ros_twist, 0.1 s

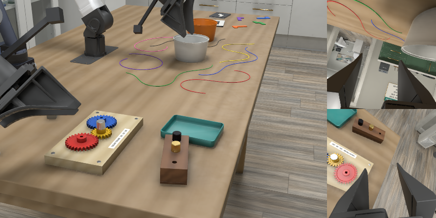R 361 -306 123, 77 8 -64, 51 -68 53, 61. L 358 297 103, 82 -7 -57, 0 99 -12, 75. Camera 708 -827 394, -32 85 -41, 94 35 2

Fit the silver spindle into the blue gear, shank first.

right_twist: {linear: {x: -0.004, y: 0.018, z: -0.018}, angular: {x: -0.34, y: 0.10, z: 0.38}}
right_gripper: {position: 0.034}
left_twist: {linear: {x: 0.000, y: 0.000, z: 0.000}, angular: {x: 0.00, y: 0.00, z: 0.00}}
left_gripper: {position: 0.075}
